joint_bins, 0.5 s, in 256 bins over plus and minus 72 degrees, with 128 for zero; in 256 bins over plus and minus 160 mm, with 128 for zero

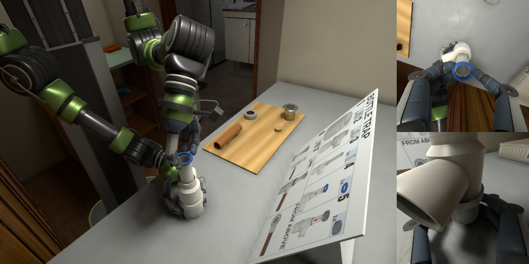R joints -51 17 28 -153 -35 -97, 527 108 25, 95 -9 -30, -10 -99 -1, 49, tips 0 -33 145, 12 33 146, -12 34 146. L joints -6 7 103 32 -82 135, 533 108 203, -2 -5 -100, 57 -82 3, 35, tips 0 27 145, 12 -24 146, -12 -25 147. Torso joints 768. Base. Camera 890 -50 544, -70 40 -59, 55 83 -10

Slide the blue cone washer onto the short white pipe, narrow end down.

128 128 128 128 128 128 70 128 128 128 128 128 128 128 128 128 128 128 128 127 129 129 27 128 117 124 128 135 126 128 136 125 128 128 128 128
